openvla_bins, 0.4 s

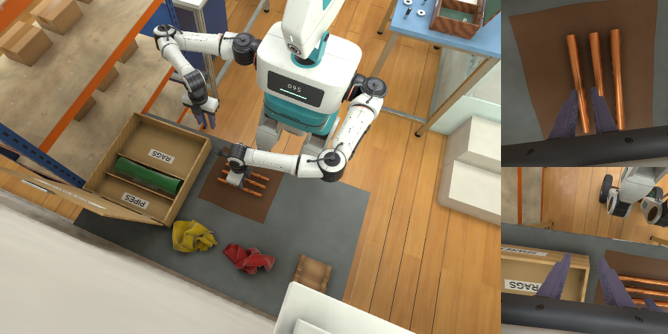R -181 -180 1216, 2 41 91, 92 34 -17, 49. L -39 64 1215, 2 41 91, 38 -85 37, 23. Base. Camera 1983, -2 -41 -91

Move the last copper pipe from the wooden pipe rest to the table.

128 128 128 128 128 128 98 133 115 133 128 128 128 169 128 128 128
